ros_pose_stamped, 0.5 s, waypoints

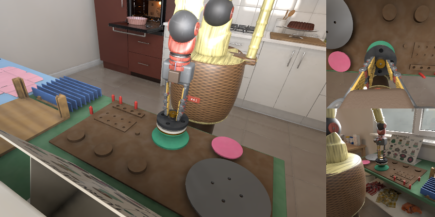R 469 -4 128, 0 0 -100, 6 -100 0, 36. Camera 998 178 483, -78 -33 -53, -43 90 7
pose: {position: {x: 0.4691, y: -0.0041, z: 0.1276}, orientation: {x: -1.000, y: -0.030, z: 0.001, w: 0.001}}
gripper: {position: 0.0362}

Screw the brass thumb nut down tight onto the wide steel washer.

pose: {position: {x: 0.4691, y: -0.0038, z: 0.1281}, orientation: {x: -0.802, y: -0.597, z: 0.003, w: 0.000}}
